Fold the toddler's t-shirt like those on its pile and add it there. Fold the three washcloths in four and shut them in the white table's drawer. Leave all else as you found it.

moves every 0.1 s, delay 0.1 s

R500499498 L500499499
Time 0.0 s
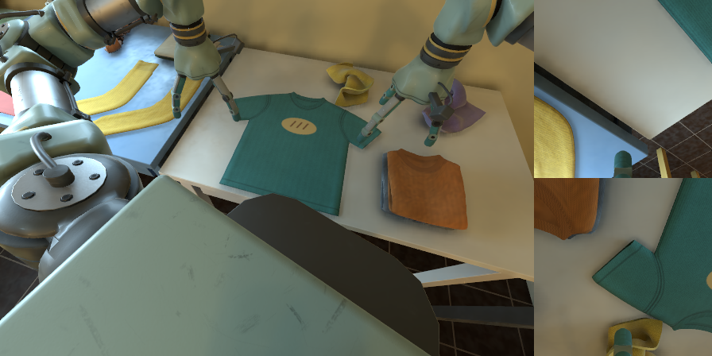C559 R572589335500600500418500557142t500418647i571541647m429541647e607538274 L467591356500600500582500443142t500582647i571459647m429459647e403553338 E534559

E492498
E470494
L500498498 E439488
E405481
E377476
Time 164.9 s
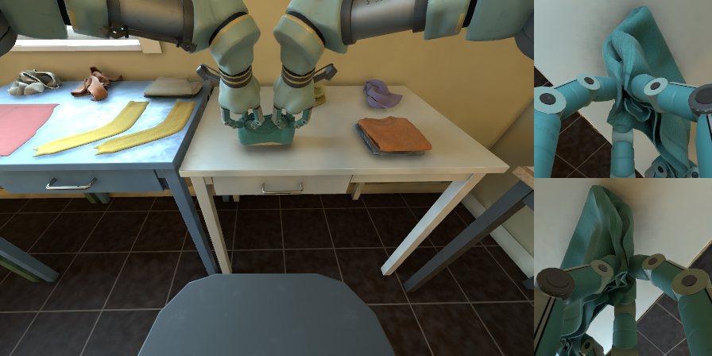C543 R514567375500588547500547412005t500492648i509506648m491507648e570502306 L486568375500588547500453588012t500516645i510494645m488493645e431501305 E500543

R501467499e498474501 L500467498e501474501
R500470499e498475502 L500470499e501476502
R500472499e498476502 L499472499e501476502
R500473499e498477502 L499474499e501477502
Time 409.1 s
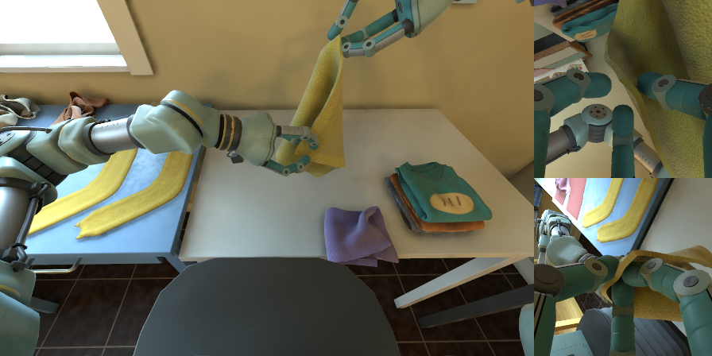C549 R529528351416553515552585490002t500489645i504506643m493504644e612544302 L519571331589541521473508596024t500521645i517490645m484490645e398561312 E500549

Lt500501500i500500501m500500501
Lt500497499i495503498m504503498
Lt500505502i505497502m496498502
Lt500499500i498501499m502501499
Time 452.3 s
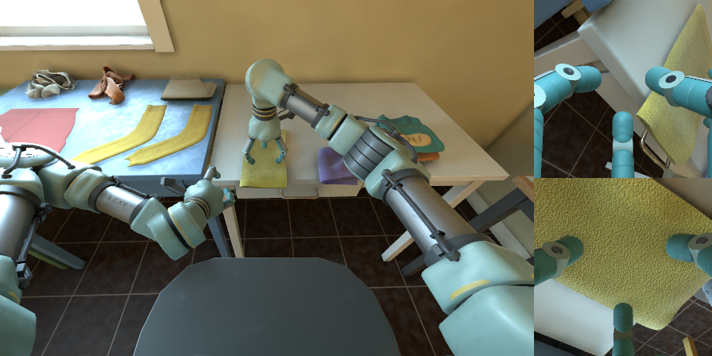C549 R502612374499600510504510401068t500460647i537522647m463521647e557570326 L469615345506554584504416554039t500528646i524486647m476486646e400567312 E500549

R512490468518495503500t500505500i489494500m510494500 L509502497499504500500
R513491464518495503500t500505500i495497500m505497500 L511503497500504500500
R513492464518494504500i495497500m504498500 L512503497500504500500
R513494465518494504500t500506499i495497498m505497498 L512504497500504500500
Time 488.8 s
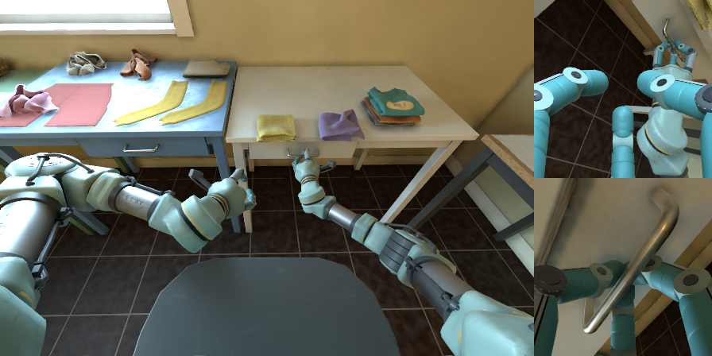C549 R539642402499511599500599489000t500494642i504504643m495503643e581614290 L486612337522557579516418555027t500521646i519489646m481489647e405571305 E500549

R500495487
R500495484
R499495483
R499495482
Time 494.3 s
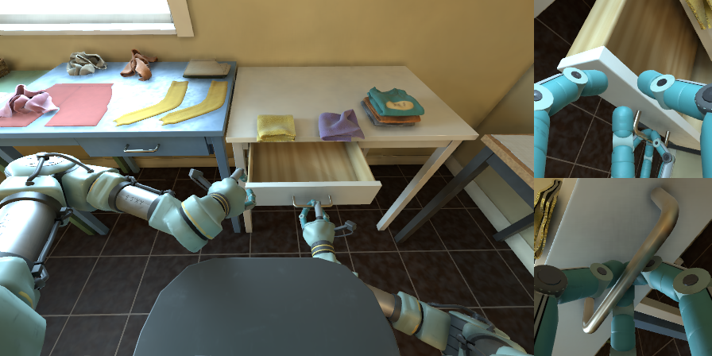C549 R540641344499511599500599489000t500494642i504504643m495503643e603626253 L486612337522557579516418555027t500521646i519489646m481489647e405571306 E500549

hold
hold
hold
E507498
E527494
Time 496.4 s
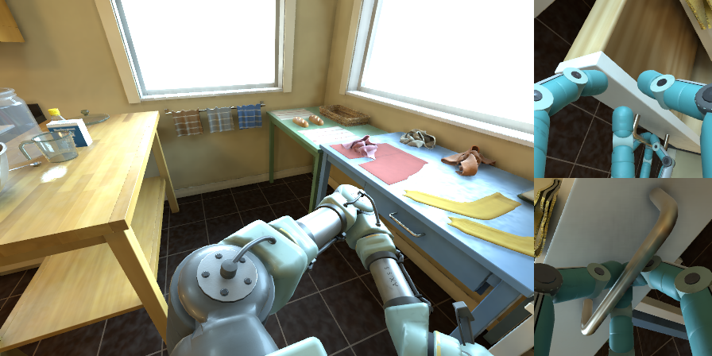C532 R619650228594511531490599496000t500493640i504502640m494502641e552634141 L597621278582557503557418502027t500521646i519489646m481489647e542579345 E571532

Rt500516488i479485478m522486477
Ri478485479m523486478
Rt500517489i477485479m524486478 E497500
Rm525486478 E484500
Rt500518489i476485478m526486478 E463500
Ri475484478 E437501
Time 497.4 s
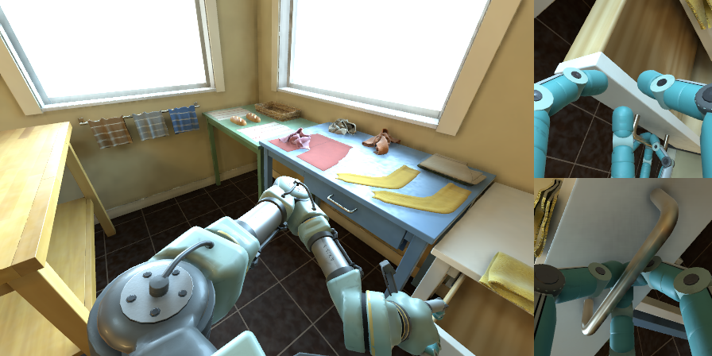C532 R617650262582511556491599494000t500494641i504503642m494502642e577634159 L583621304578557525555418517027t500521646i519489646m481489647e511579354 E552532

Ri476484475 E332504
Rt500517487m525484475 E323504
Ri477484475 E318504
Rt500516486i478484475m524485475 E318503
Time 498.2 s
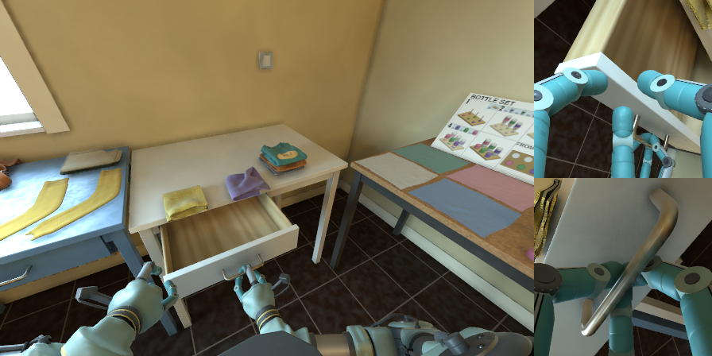C534 R484651349457511590505599490000t500493640i504502640m494501641e579635293 L436621322487557581491418557027t500521646i519489646m481489647e377580259 E469534

Ri480488478 E385503
Rt500513488i480488479m520486478 E410502
Ri481489479 E437501
Rt500513489i481489480 E464501
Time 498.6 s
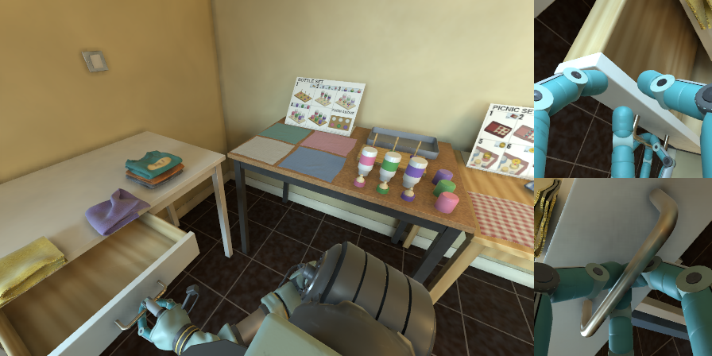C535 R419648320415511552509599494000t500493639i504502639m494501640e529632325 L395618271445557561462418543027t500521646i519489646m481489647e379577185 E438534

Rt500513490
Ri481490482m520486480
hold
Rt500513491
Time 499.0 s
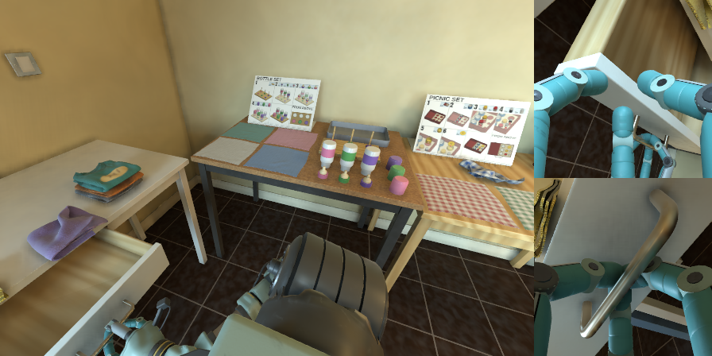C534 R406649308408511537510599496000t500493638i503502638m493501639e514633330 L390619255436557551455418536027t500521646i519489646m481489647e388578168 E431534

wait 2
Ri481489481 E502500
E517503
E545509
Ri482488481 E579516
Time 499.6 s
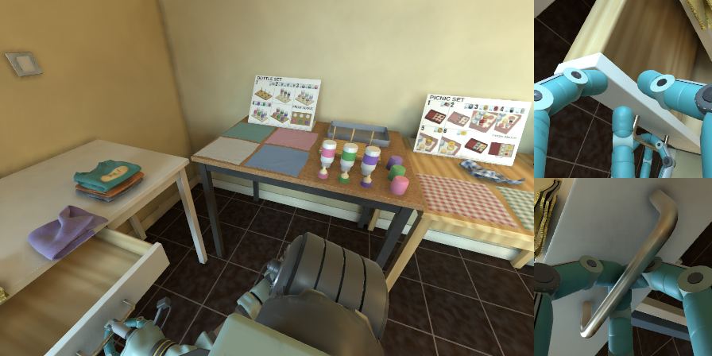C534 R406648308408511537510599496000t500492639i503503638m493501639e514633330 L390619255436557551455418536027t500521646i519489646m481489647e388578168 E432535

E611523
E635528
E648531
E650532
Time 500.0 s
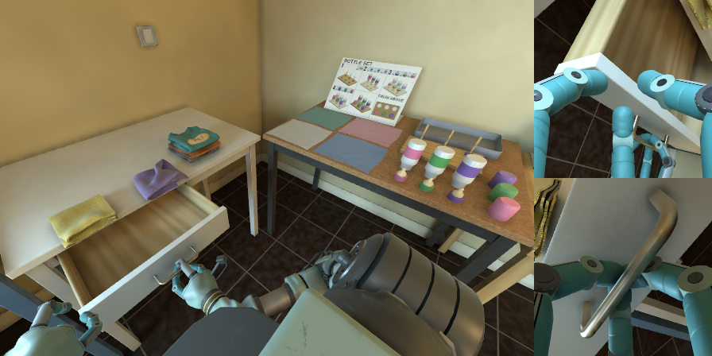C538 R437646334425511565508599493000t500492639i504502638m493501639e547630322 L405616290455557569469418548027t500521646i519489646m481489647e376575208 E455539

E640529
Ri482488481 E619525
E587518
Ri482487481 E552511
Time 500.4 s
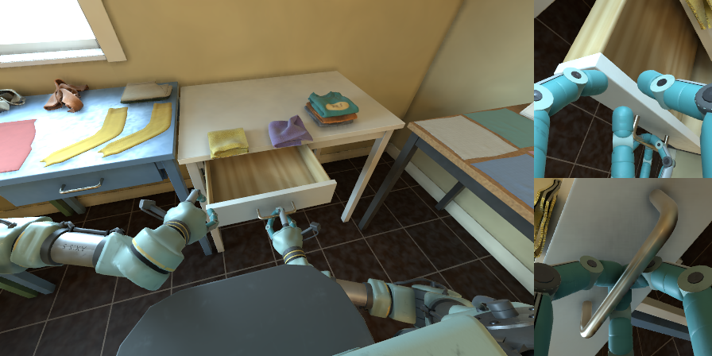C547 R511645350476511596503599490000t500492639i504502638m494501639e592629277 L459616333503557582503418557027t500521646i519489646m481489647e387575283 E490547

hold
hold
Rt500513491
hold
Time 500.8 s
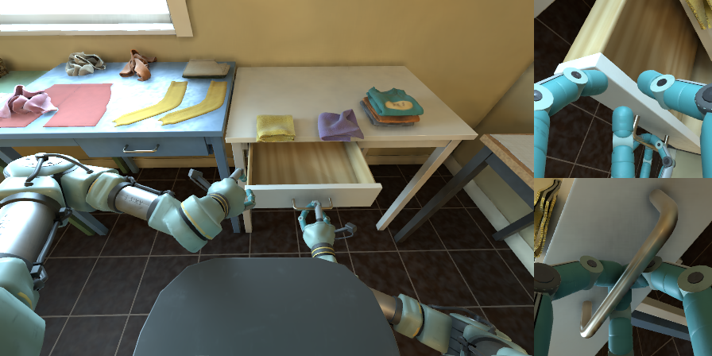C549 R540642343499511599500599489000t500492639i504502638m494501639e603626252 L486612337522557579516418555027t500521646i519489646m481489647e405571305 E500549

hold
Ri482487481
Rt500512491i483487482m520487481
Rt500506496i491492491m511491490
R500497496t500493502i510503503m493502503
Rt500479507i523511508m479510508
R500498496t500479507i524511508m477511508
Rt500486505i519510507m481511506
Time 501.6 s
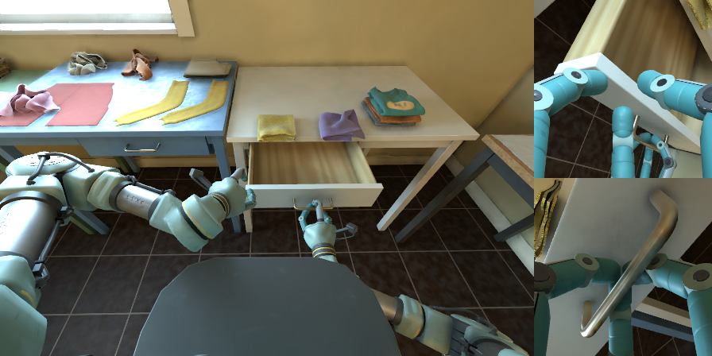C549 R541642342499510599500599490011t500485641i511505641m488504642e603626251 L486612337523557579516418555027t500521646i519489646m481489647e406571306 E500549

Rt500496501i506504502m494505501
Rt500501500i499500500m502501500
Rt500502500i496499499m505499499
Ri496499500
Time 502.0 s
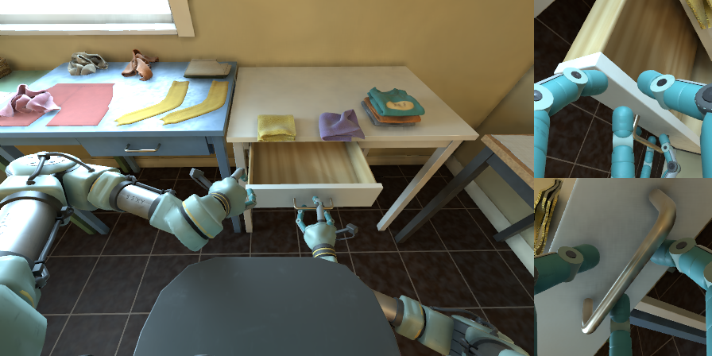C549 R541642342499511599500599489044t500472646i528514647m472513647e603626252 L486612338523557579516418555027t500521646i519489646m481489647e406571306 E500549

Rt500502501i497499500m503499500
Ri497499500m502500500
Rt500502500m502500500
Rm502500500
Ri499500500
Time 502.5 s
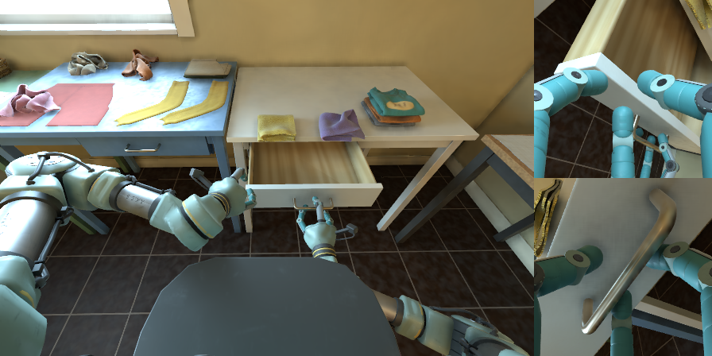C549 R541642342499511599500599489035t500475646i522512647m477512647e603626252 L486612338523557579516418555027t500521646i519489646m481489647e406571306 E500549

Ri499500500
Rm501500500
R500499496t500501500i499500500m501500500
R500499493
R500499492
R500498494
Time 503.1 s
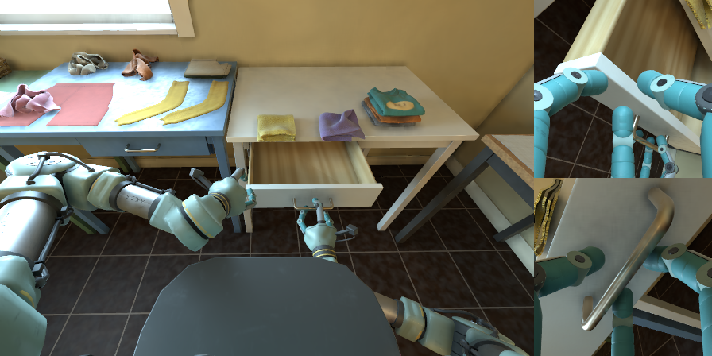C549 R541642341499511599500599489033t500476646i521512647m479512647e603626251 L486612338523557579516418555027t500521646i519489646m481489647e406571306 E500549

hold
hold
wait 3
Re502496508
Re505492516
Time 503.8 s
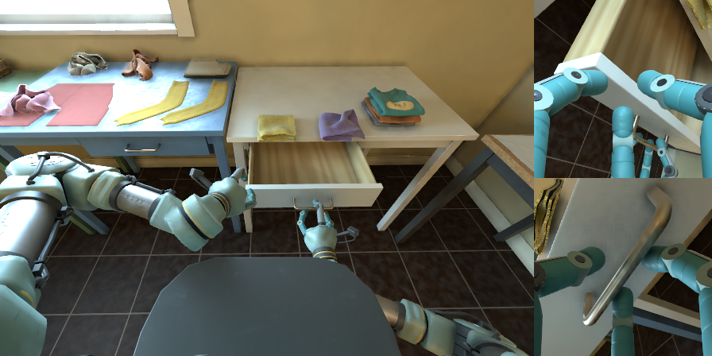C549 R541642340499511599500599489033t500476646i521512647m479512647e604626250 L486612338523557579516418555027t500521646i519489646m481489647e405571306 E500549

Re507489522
Re507488524
Re507488523
R501499499500498500500
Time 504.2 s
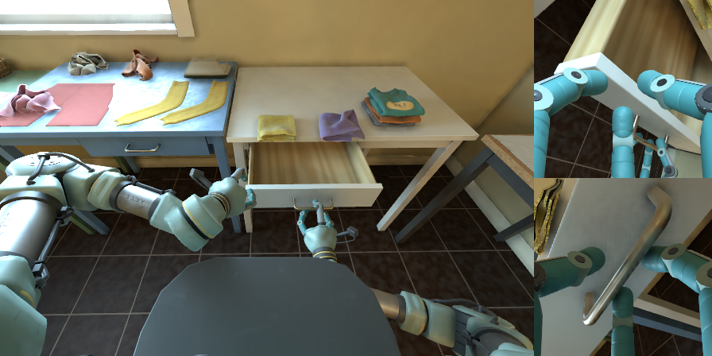C549 R541642340499511599500599489033t500476646i521512647m479512647e606623256 L486612338523557579516418555027t500521646i519489646m481489647e405571306 E500549

R501499498500496500500
R502499497500493500500e515485508
R503499495500490500500
R504498495501487500500
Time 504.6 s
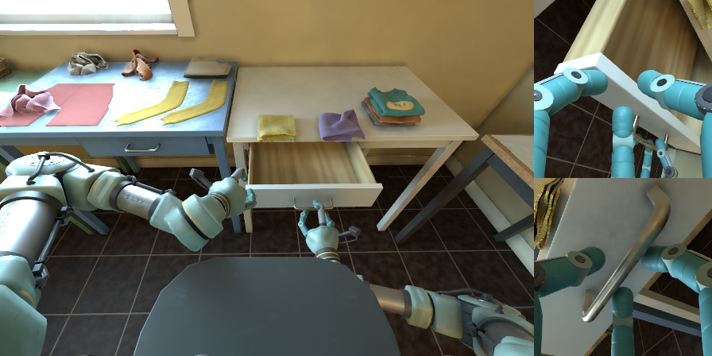C549 R541642339494511599501599489033t500476646i521512647m479512647e609620260 L486612338523557579516418555027t500521646i519489646m481489647e406571306 E500549

R504499492500485500500
R506499488500484500500
R507499483500484500500
R508498482500484500500
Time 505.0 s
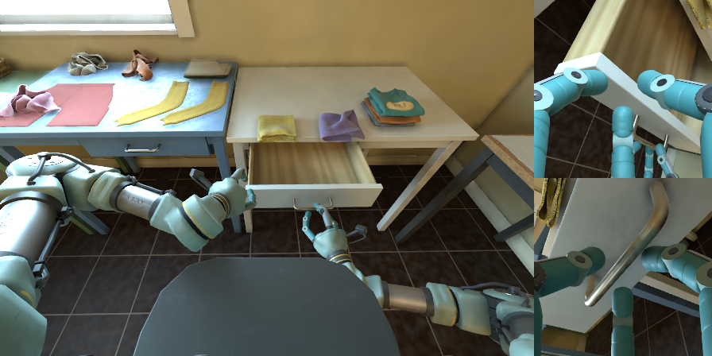C549 R542642336477510597502599490033t500476646i521512647m479512647e618612261 L486613338523557579516418555027t500521646i519489646m481489647e405571306 E500549

R509496484499486500500
R510489490497491499500
R511480496495496498500
R512469499493500497500
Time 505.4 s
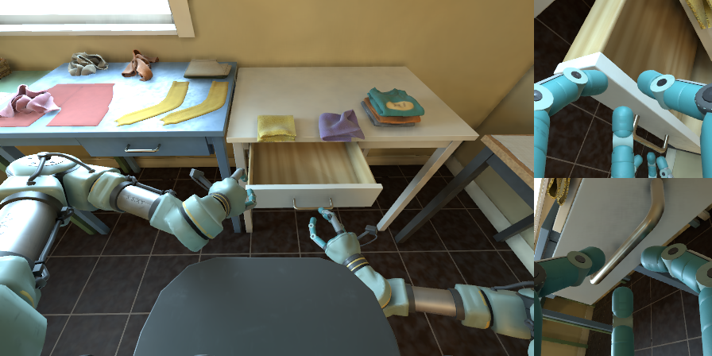C549 R545640332463512592504599488033t500476646i521512647m479512647e626603260 L486613338523557579516418555027t500521646i519489646m481489647e405571306 E500549

R513460501493501497500
R514456501493502497500
R514457502493503497500
R513463504493506498500
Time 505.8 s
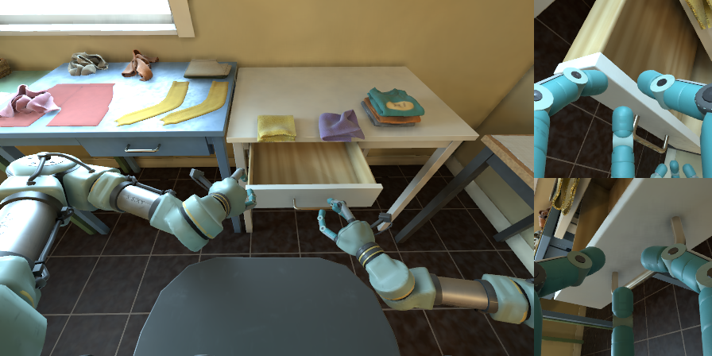C549 R550628332465521591508598480033t500476646i521512647m479512647e633593260 L486613338523557579516418555027t500521646i519489646m481489647e405571306 E500549

R512471508494509499500
R511477514495512499500
R511481519495514499500
R510482524495515499500
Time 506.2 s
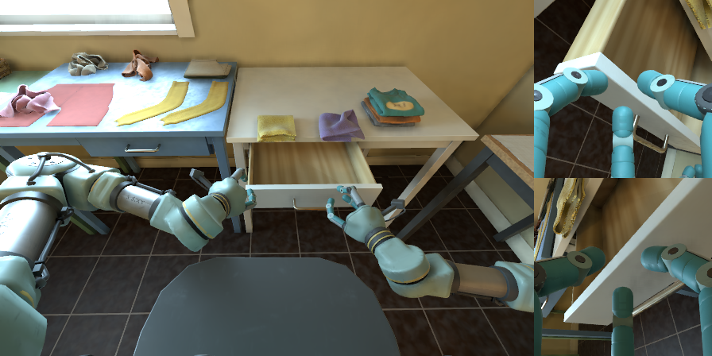C549 R555619336475529593507596472033t500476646i521512647m479512647e636587262 L486613338523557579516418555027t500521646i519489646m481489647e405571306 E500549

R511484527495515499500
R509485526495513499500
R509487523496512499500
R506489517497509499500
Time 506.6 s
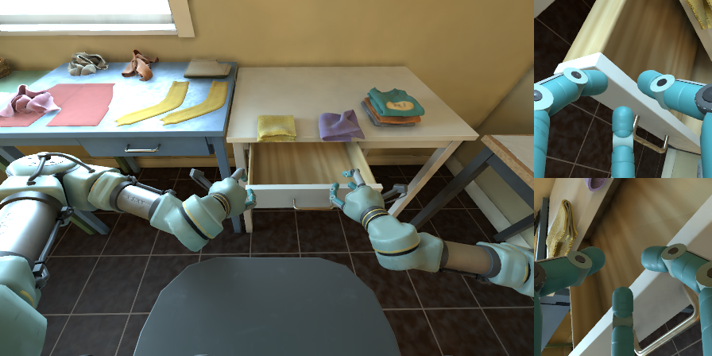C549 R559614345491535593502594465033t500476646i521512647m479512647e632589269 L486613338523557579516418555027t500521646i519489646m481489647e405571306 E500549

R504492512498507499500
R502495506e495498511
R501497502499502500500e498497507
hold
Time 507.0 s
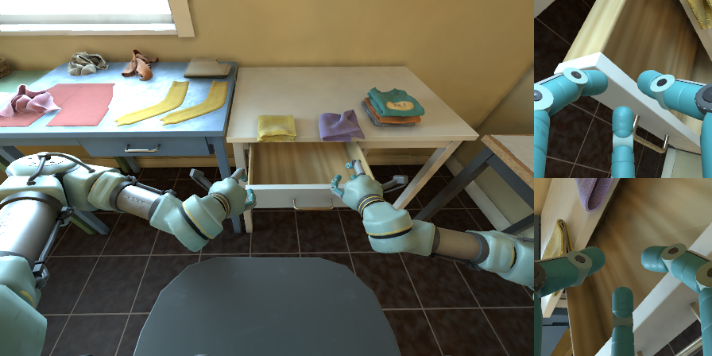C549 R561611349499537593501593463033t500476646i521512647m479512647e628589274 L486613338523557579516418555027t500521646i519489646m481489647e405571306 E500549

hold
hold
R500499500502501500500
R500499501503503499500
R500501503505505499500
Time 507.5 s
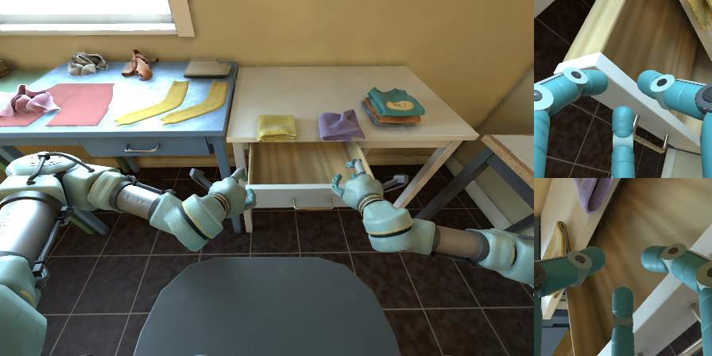C549 R561611350500537593500593463033t500476646i521512647m479512647e628588274 L486612338523557579516418555027t500521646i519489646m481489647e405571306 E500549

R500501505507507499500
R500502507509509498500
R501502508510510498500
R501503508511511498500
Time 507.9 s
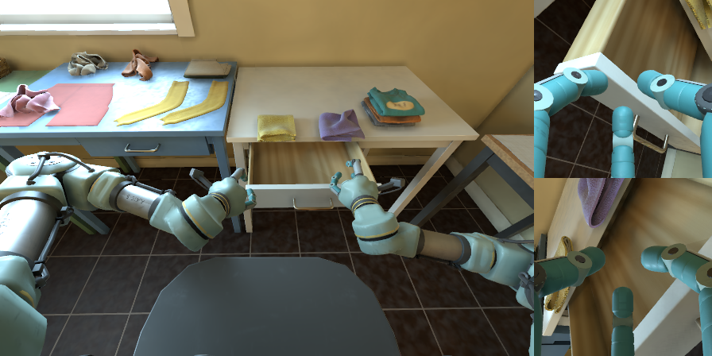C549 R562612352508529595499596471033t500476646i521512647m479512647e625594275 L486612338523557579516418555027t500521646i519489646m481489647e405571306 E500549

R501502508511511498500
R501502508512511498500
R501502508511511498500
R501502508511511498500
